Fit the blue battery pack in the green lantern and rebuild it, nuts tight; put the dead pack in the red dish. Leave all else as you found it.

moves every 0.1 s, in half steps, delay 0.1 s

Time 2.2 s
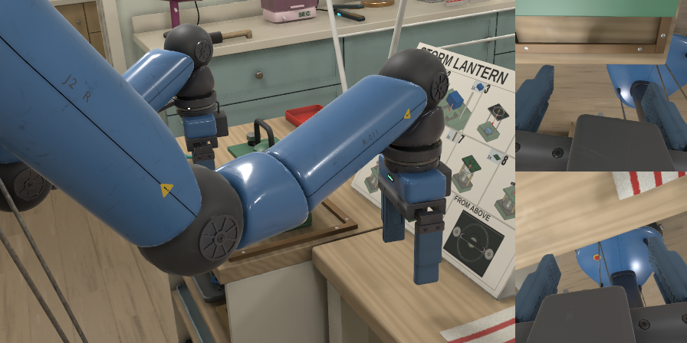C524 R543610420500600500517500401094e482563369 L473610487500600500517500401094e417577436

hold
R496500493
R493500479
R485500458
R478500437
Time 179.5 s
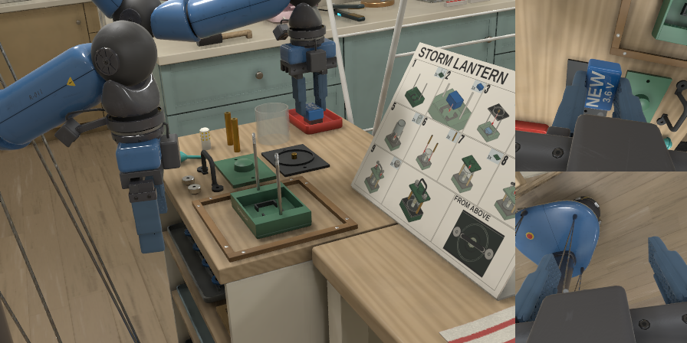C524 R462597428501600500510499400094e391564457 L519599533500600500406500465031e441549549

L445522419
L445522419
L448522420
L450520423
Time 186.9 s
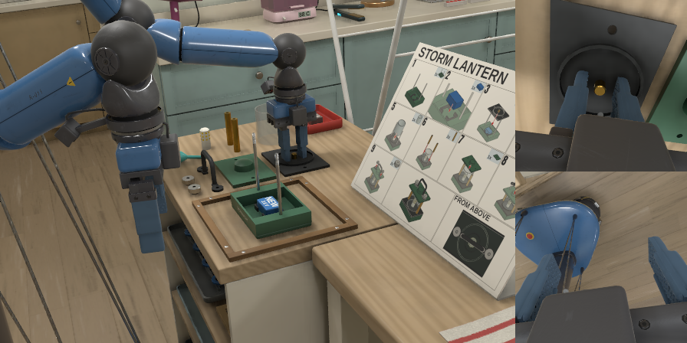C524 R462597428501600500510499400094e391564457 L513633565500600500406500465028e436552562

L500500500500500500472
hold
hold
hold
hold
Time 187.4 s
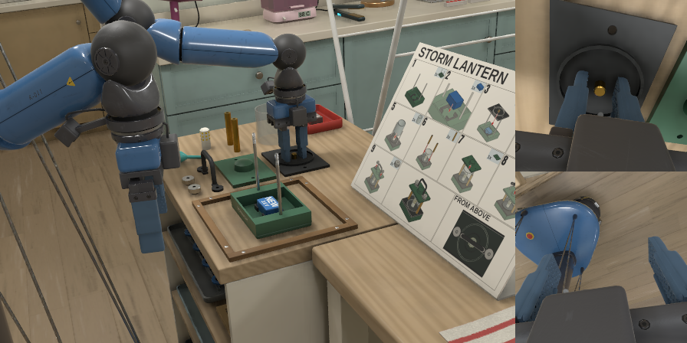C524 R462597428501600500510499400094e391564457 L513633565500600500406500465018e436552562

hold
hold
hold
L500490500
L498478501
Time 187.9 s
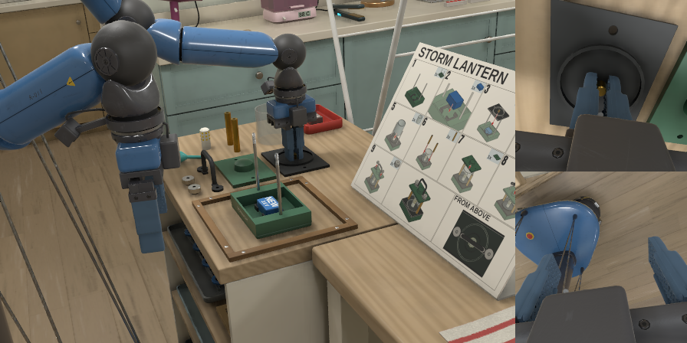C524 R462597428501600500510499400094e391564457 L513633565500600500406500465011e436552562

L498462501
L497452499
L499458498
L500472500
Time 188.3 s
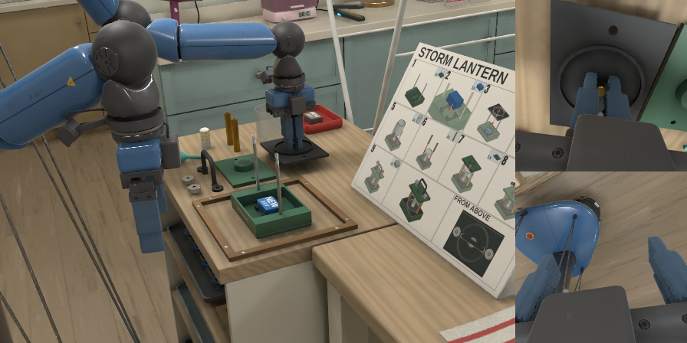C524 R462597428501600500510499400094e391564457 L513624565500600500406500465011e434554562

L500486500
hold
hold
L498490489
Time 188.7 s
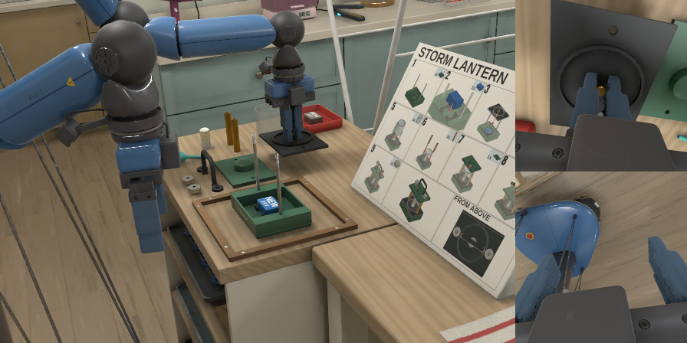C524 R462597428501600500510499400094e391564457 L513622565500600500406500465011e434554562

L495478475
L488460455
L484446438
L484436426
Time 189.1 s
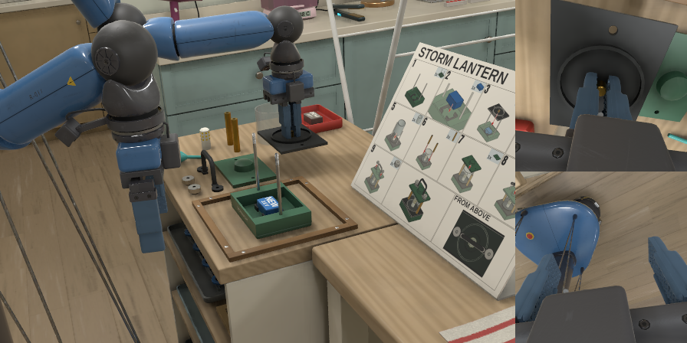C524 R462597429501600499510499400094e391564457 L511615558500600500406500465011e431555558

L482434423
L480432421
L482434420
L483440418
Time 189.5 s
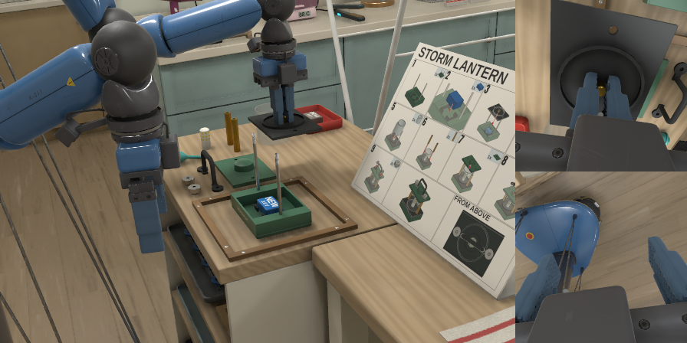C524 R462597428501600500510499400094e391564457 L507600541500600500406501465011e430555553

L480450414
L479472408
L477492402
L477504402
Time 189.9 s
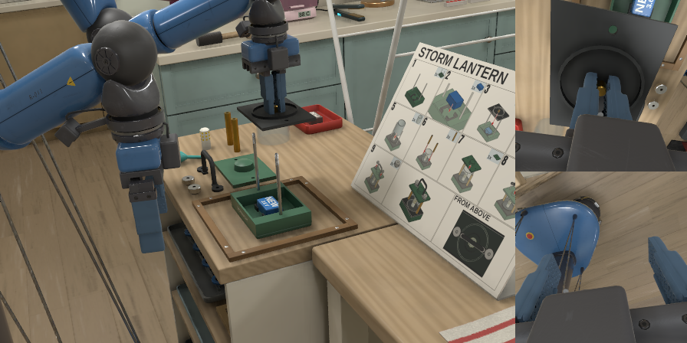C524 R462597428501600499510499400094e391564457 L503592521500600500406500465011e430554545

L481508411
L485508435
L490506461
L495502482
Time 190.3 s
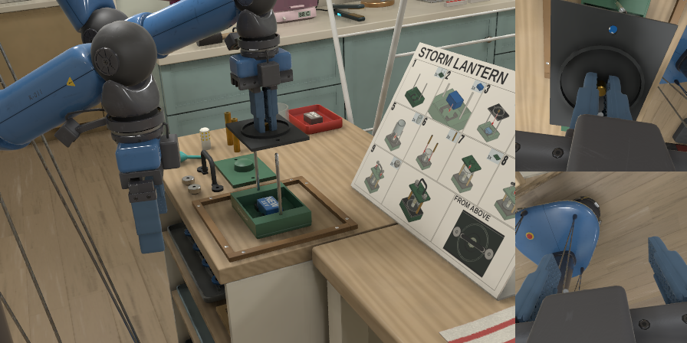C524 R462597428501600500510499400094e391564457 L499594504500600501406500465011e430553539

hold
hold
hold
L500500500
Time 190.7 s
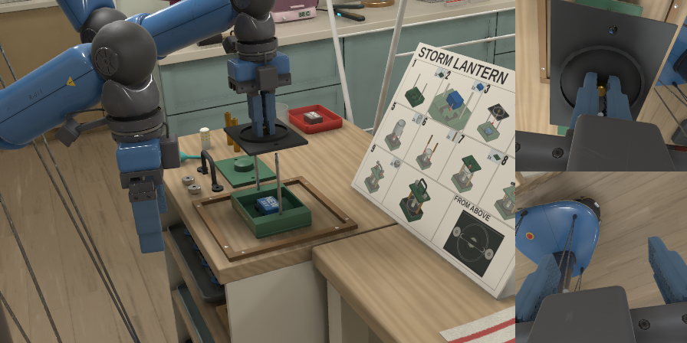C524 R462597428501600500510499400094e391564457 L499594503500600500406500465011e430553539

L500502500
L500506500
L500508500
L500510500
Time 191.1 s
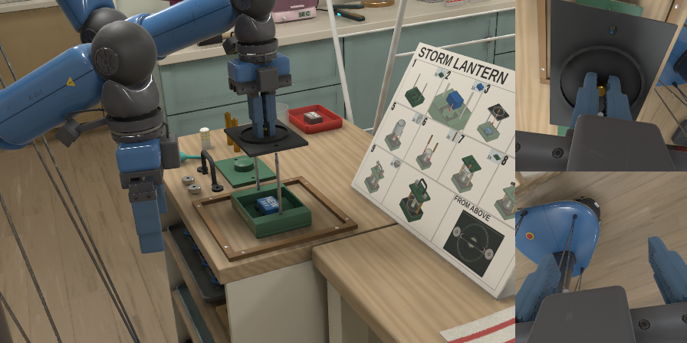C524 R462597428501600500510499400094e391564457 L499595503500600500406500465011e430553539

L498510501
L498508501
L500506500
L500506500
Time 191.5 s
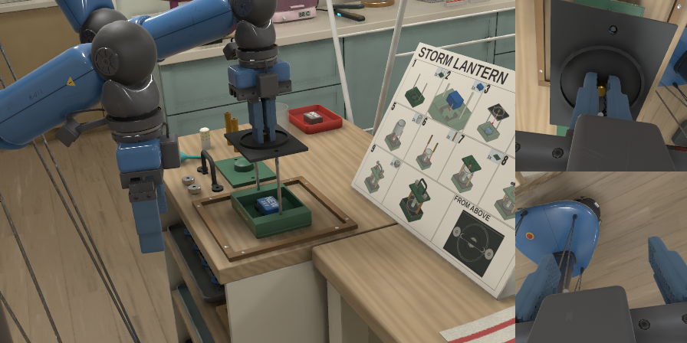C524 R462597428501600500510499400094e391564457 L499597503500600500406500465011e429553540

hold
L500500500
hold
hold
L500510500
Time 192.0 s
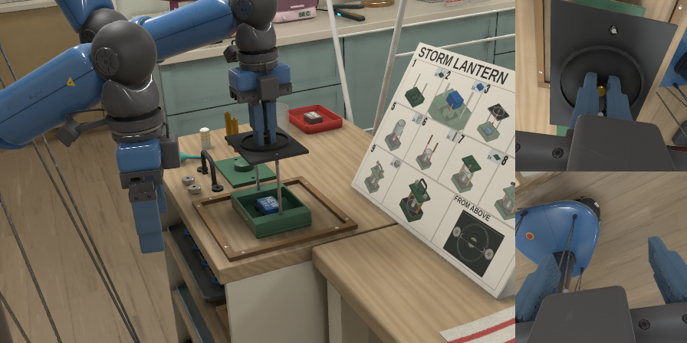C524 R462597428501600500510499400094e391564457 L499598503500600500406500465011e429553540

L500526500
L498540501
L498548501
L500554500
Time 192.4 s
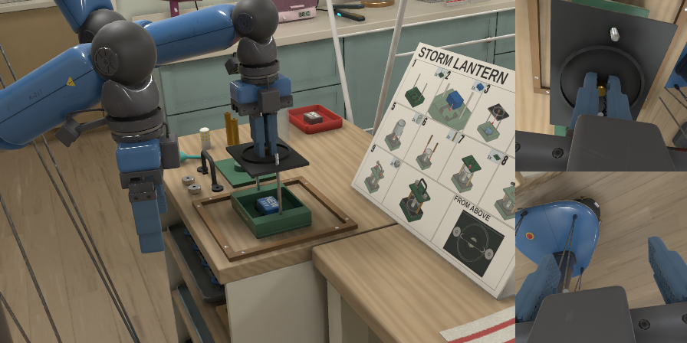C524 R462597428501600500510499400094e391564457 L499606503500600500406500465011e428554540

L500554500
L500554500
L500552500
L500546500
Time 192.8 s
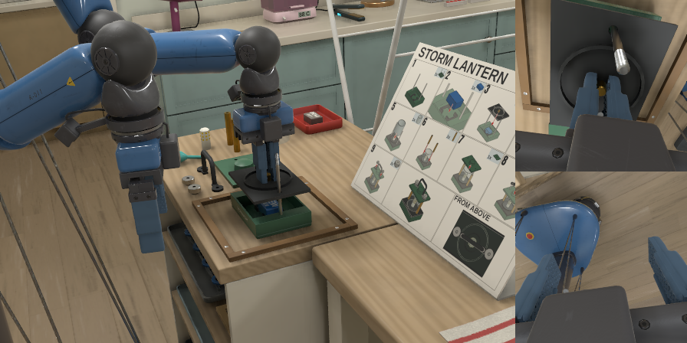C524 R462597428501600500510499400094e390564457 L499619503500600500406500465011e429554540

L500540500
L500526500
L500512500500500500517
L500504500
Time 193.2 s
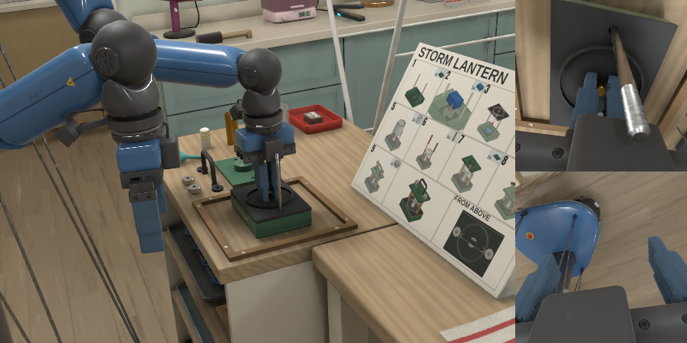C524 R462597428501600500510499400094e391564457 L499625503500600500406500465011e429553540

hold
hold
hold
hold
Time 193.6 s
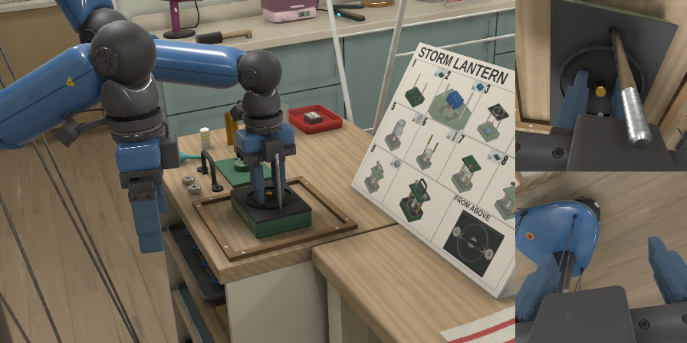C524 R462597428501600500510499400094e390564457 L499625503500600500406500465028e429553539

hold
hold
L498486501
L496470501
L478454500
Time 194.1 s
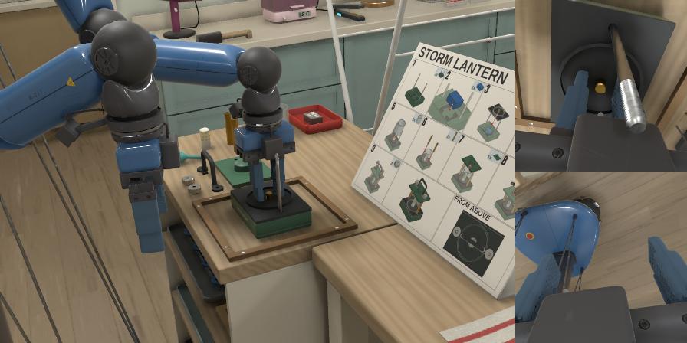C524 R462597428501600500510499400094e391564457 L498622503500600500406500465028e428554540

L452446504500500500510
L427458513
L410476527
L413490550
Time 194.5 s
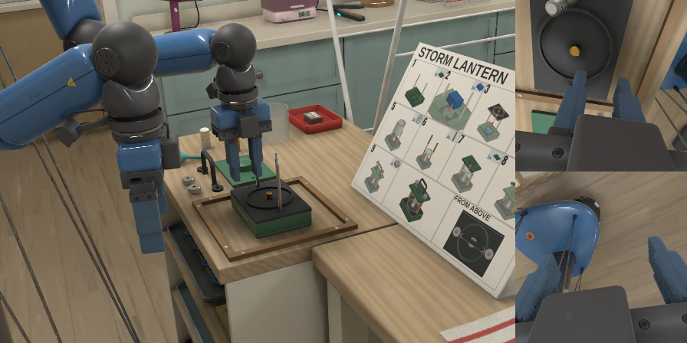C524 R462597428501600500510500400094e391564457 L484613506500600500406500465038e415560546

L424496569
L438498583
L451498591
L462498596
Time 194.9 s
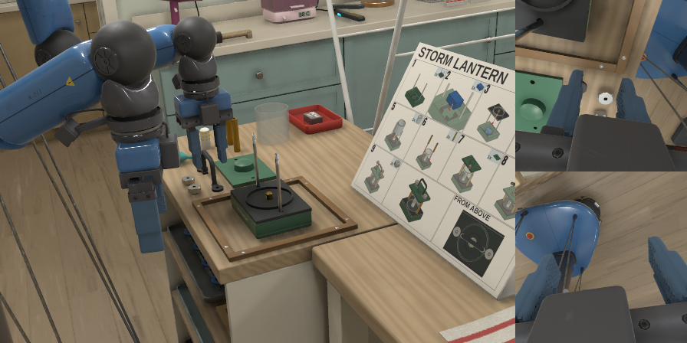C524 R462597428501600500510500400094e391564457 L470612523500600500406500465038e398564557

L469498601
L476498603
L480498603
L486498604
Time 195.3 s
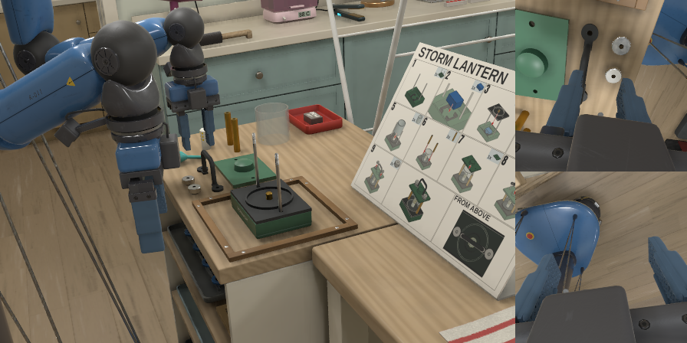C524 R462597428501600500510500400094e391564457 L464612546500600499406500465038e387564561

L492498605
L494498605
L497498606
L498500608
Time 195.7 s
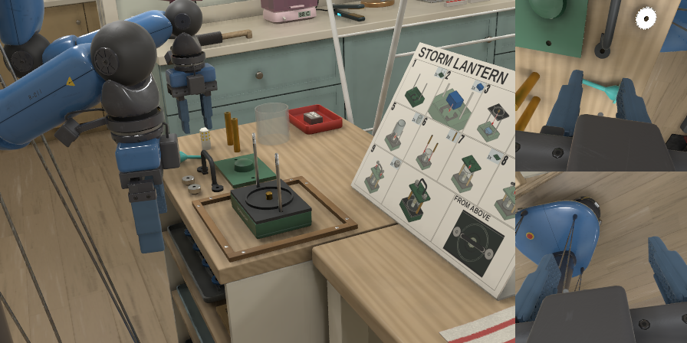C524 R462597428501600500510500400094e391564457 L463611569500600499406500465038e384564559

L502504605
L502518595
L503534583
L503534558
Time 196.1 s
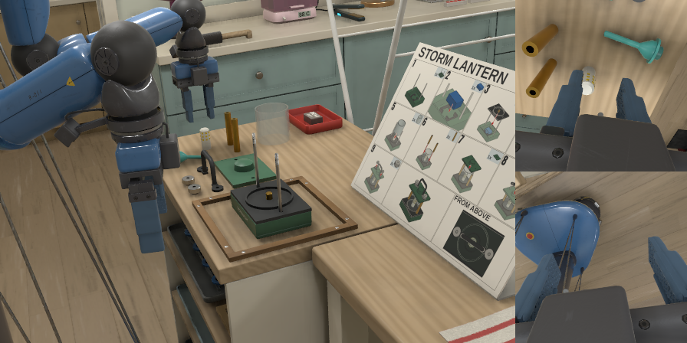C524 R462597428501600500510499400094e391564457 L463615589500600499406500465038e389564559

L502526535
L501514516
hold
hold
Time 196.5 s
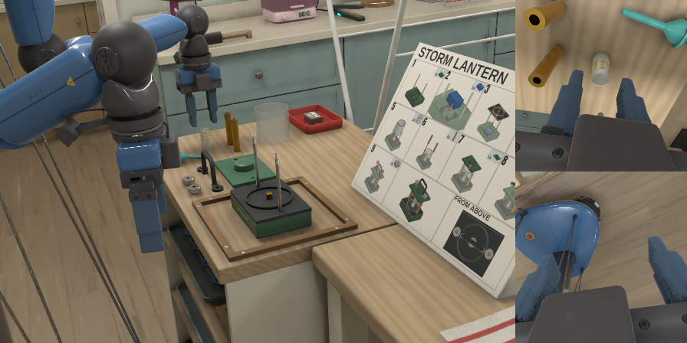C524 R462597428501600500510499400094e391564457 L463619594500600500406500465038e391564560

L500508500
L500520500
L500532500
L500536500
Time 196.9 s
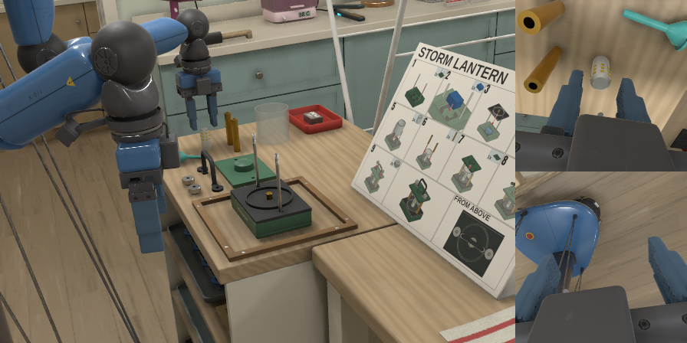C524 R462597428501600500510499400094e391564457 L463623594500600500406500465038e391564560

L500530500
L500520500502502499500
L500510500
L500502500500500500500
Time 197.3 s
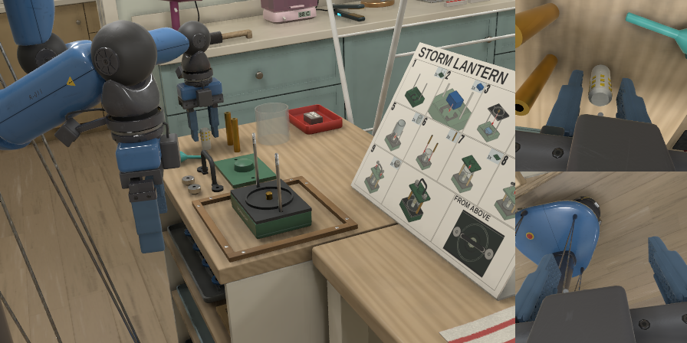C524 R462597428501600500510499400094e391564457 L463628594500600500406500466038e391564560

hold
L500498500500500500472
L500500500
hold
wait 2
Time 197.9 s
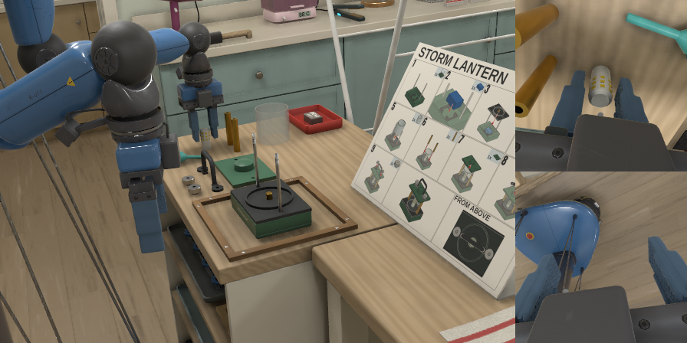C524 R462597428501600500510499400094e391564457 L463628594500600500406500466021e391564560

hold
hold
hold
L500490500
L500478500
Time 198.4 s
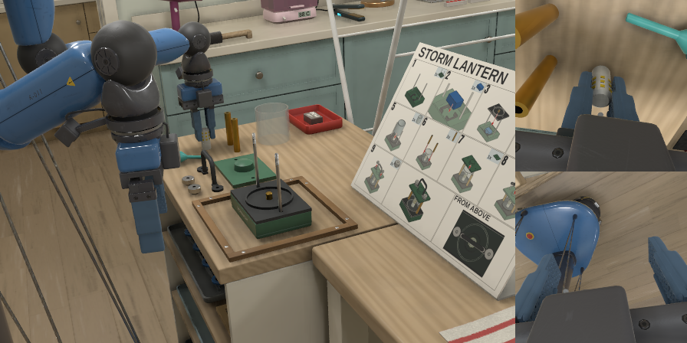C524 R462597428501600500510499400094e391564457 L463627594500600500406500466020e391564560

L500462500
L500452500
L500458500
L500472500
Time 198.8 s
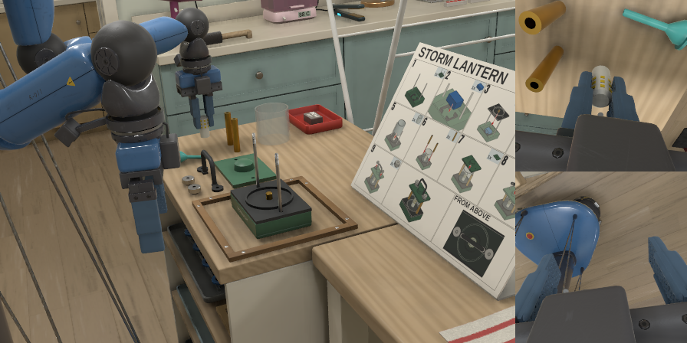C524 R462597428501600500510499400094e391564457 L463619594500600500406500466020e391564560

L500488500
L500496500
hold
hold
L508494490
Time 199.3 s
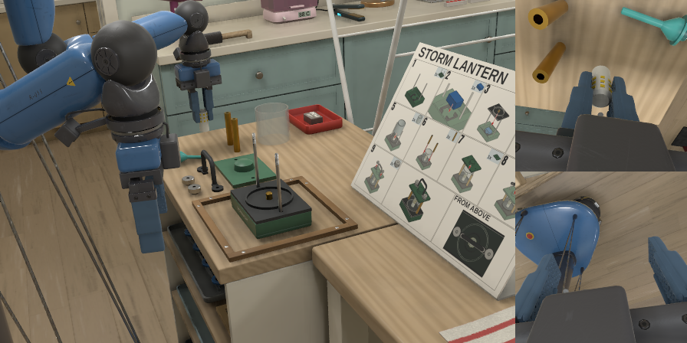C524 R462597428501600500510499400094e391564457 L463617594500600500406500466020e391564560

L518488476
L532476459
L544470441
L554476427
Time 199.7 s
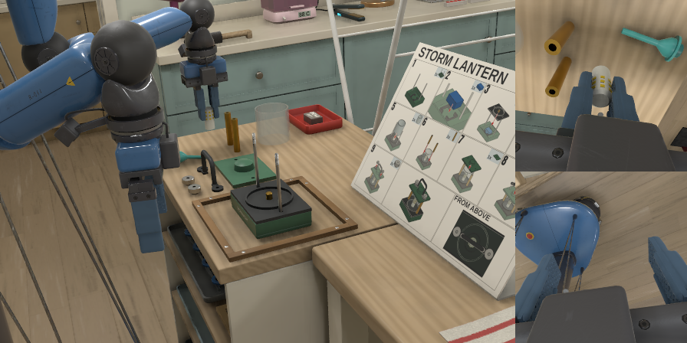C524 R462597428501600499510499400094e390564457 L470612585500600501406500466020e394564561

L560486421
L560494418
L556500416
L555502414
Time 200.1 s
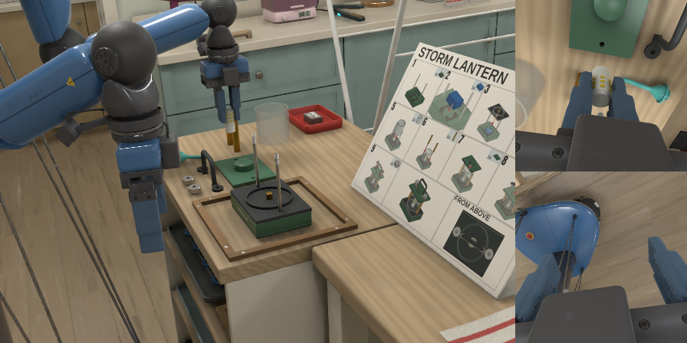C524 R462597428501600499510499400094e390564457 L483610567500600501406500466020e404563561

L555502414
L554500412
L552500409
L549502409
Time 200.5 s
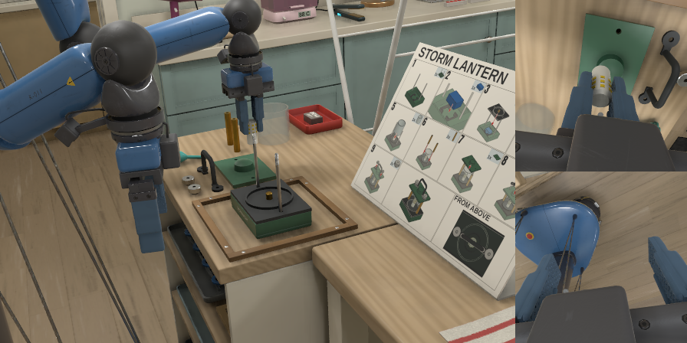C524 R462597428501600499510499400094e390564457 L495611547500600501406500466020e416561557

L543502407
L537500405
L531500404
L522502400
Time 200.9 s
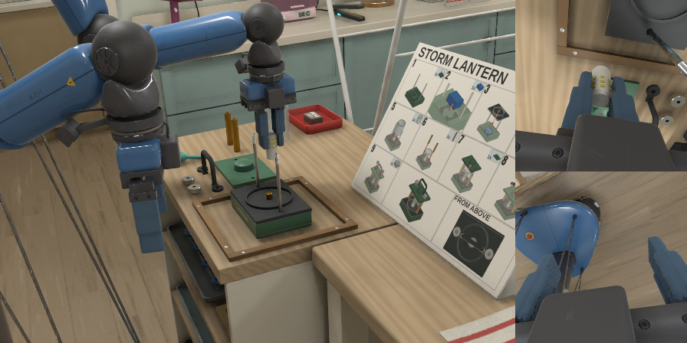C524 R462597428501600499510499400094e390564457 L503611526500600501406500466020e427556549

L510502401
L492500406
L475500418
L473500443
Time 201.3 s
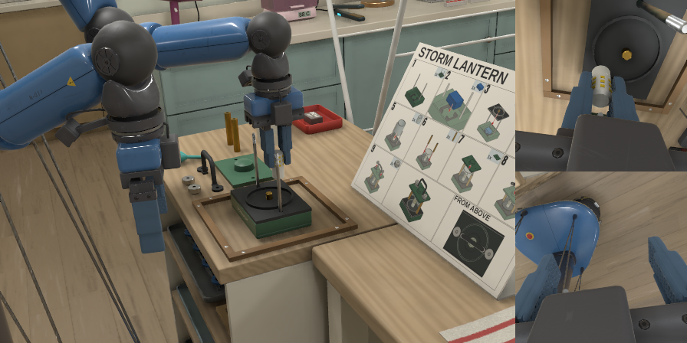C524 R462597428501600500510499400094e390564457 L502612506500600501406500466020e430553540

L479500466
L488500486
hold
hold
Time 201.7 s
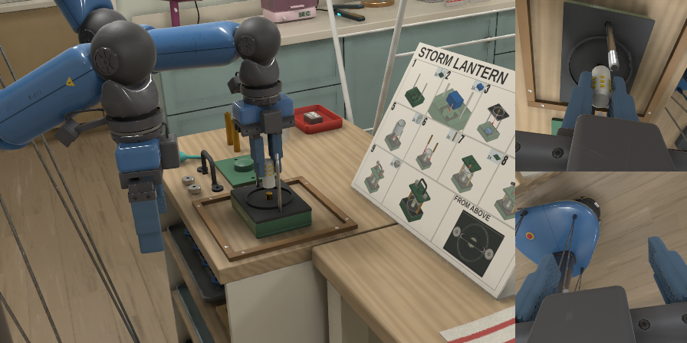C524 R462597428501600500510499400094e390564457 L499612501500600501406500466020e429553539

hold
hold
L498502501
L499506503
L499508506
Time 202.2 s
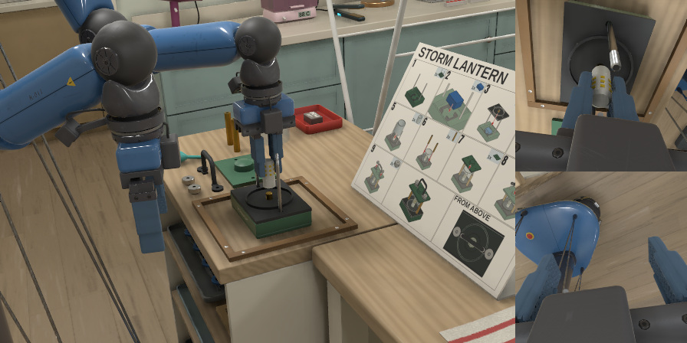C524 R462597428501600500510499400094e391564457 L499612501500600500406500466020e429553539

L499508506
L499508506
L498510504500498500500
L497510502
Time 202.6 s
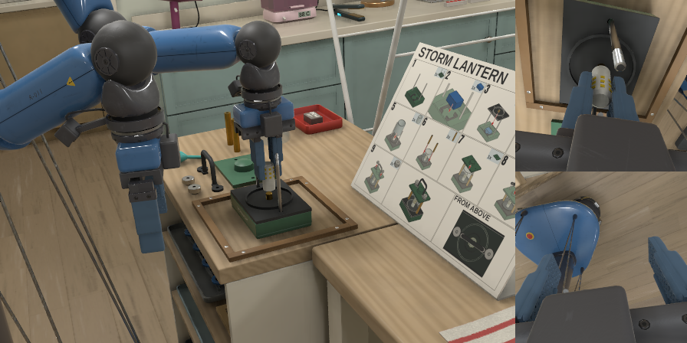C524 R462597428501600500510499400094e391564457 L499614502500600500406500466020e429554540

L498508501
L500508500
L500508500
L500506500
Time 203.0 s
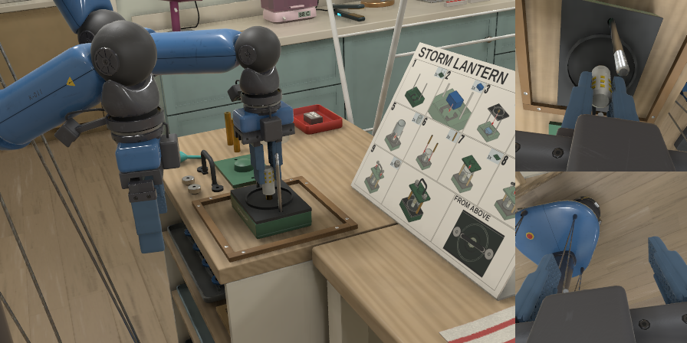C524 R462597428501600500510499400094e391564457 L499616503500600500406500465020e429554540

L500506500
hold
hold
hold
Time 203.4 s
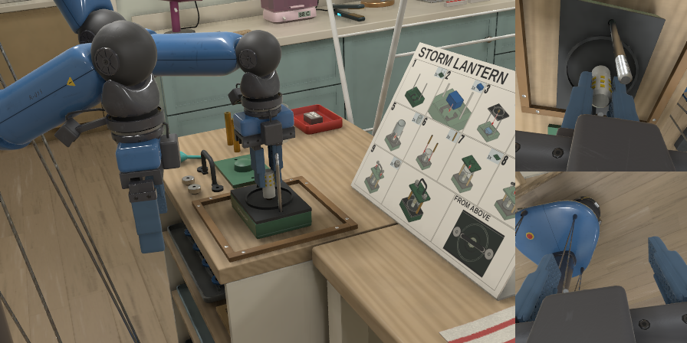C524 R462597428501600500510499400094e391564457 L499617503500600500406500465020e429554540

L500504500
L500506500
L500506500
L500506500500500500518
hold
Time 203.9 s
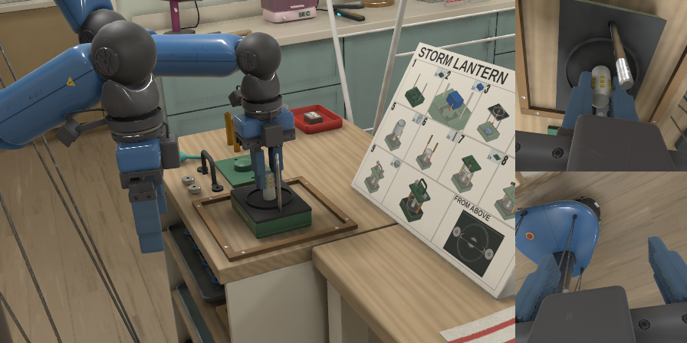C524 R462597428501600500510499400094e391564457 L499619503500600500406500465020e429554540

hold
hold
hold
hold
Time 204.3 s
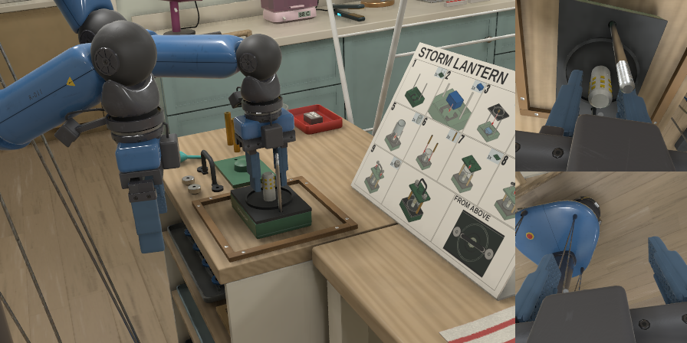C524 R462597428501600500510499400094e391564457 L499619503500600500406500465038e429554540

L498500501
hold
L500500500
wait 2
L500492500
L500484500
L498470501
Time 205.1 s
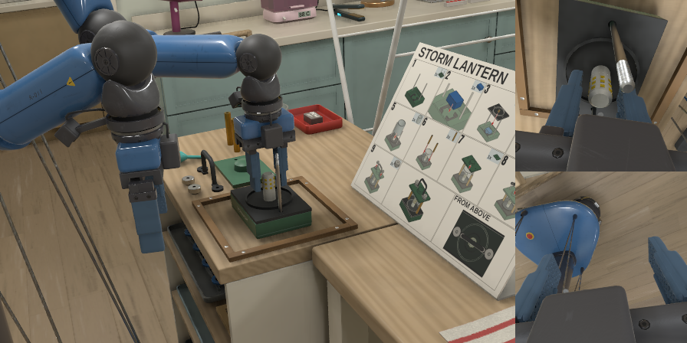C524 R462597428501600500510499400094e391564457 L499618503500600500406500465038e429554540

L499454503
L500432517
L501416533500500500540
L501418555500500500540
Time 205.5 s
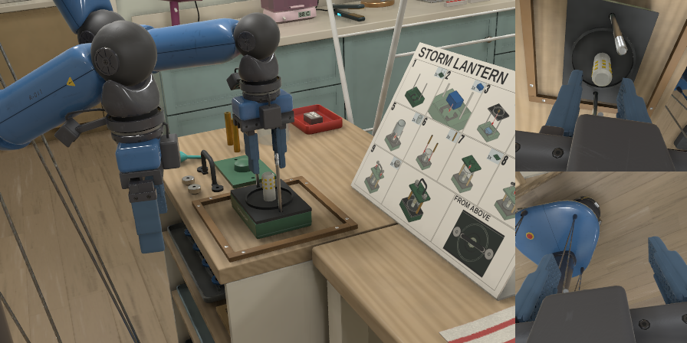C524 R462597428501600500510500400094e391564457 L499606505500600500406500465038e428554542

L503432575500500500540
L505462593500500500540
L503494604501500502540
L504512609501500502527
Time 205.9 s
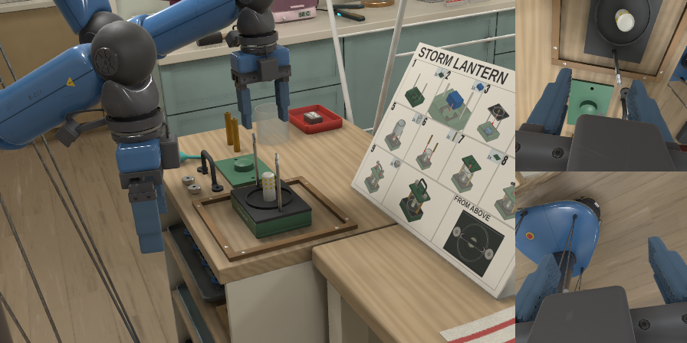C524 R462597428501600500510500400094e391564457 L500594522501600500406501465074e426557549

L505520608
L506524605
L503524604
L503524604
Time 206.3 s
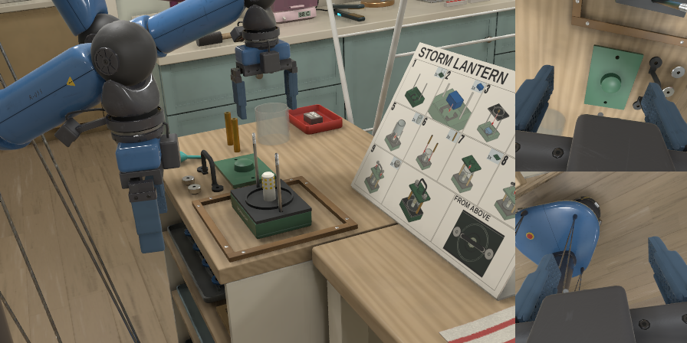C524 R462597428501600500510499400094e391564457 L501599546500600500406500465094e423558557

L504524606
L504524606
L504524606
L503522604
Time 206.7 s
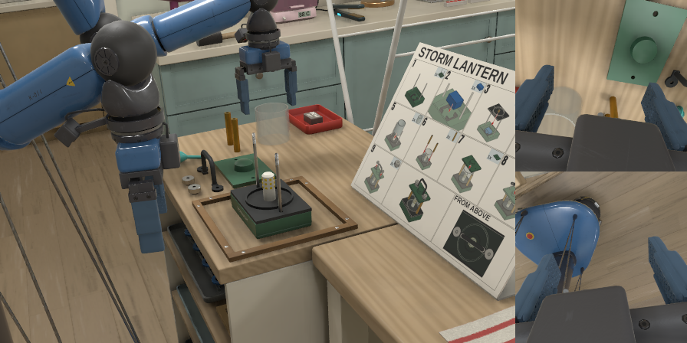C524 R462597428501600500510500400094e391564457 L502604570500600499406500465094e423558564

L505522603
L505522600
L504520591
L503514568
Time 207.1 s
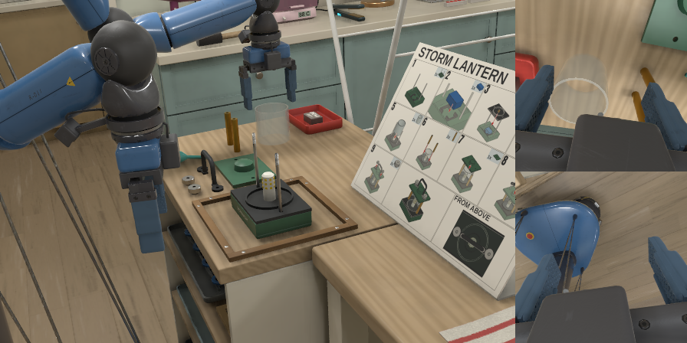C524 R462597428501600500510499400094e391564457 L503609592500600499406500465094e427556571

L502508542
L501504519
L501500504
hold
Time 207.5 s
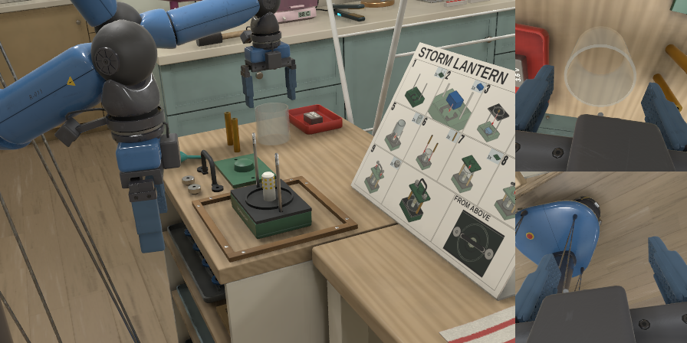C524 R462597429501600500510499400094e391564457 L503611601500600500406500465094e428555573

hold
hold
hold
L500510500
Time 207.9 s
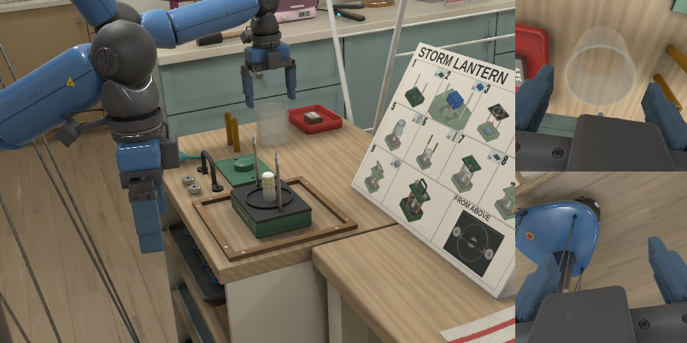C524 R462597428501600500510499400094e391564457 L503611600500600500406500465094e428555573

L498522501
L498536501
L500546500
L500544500
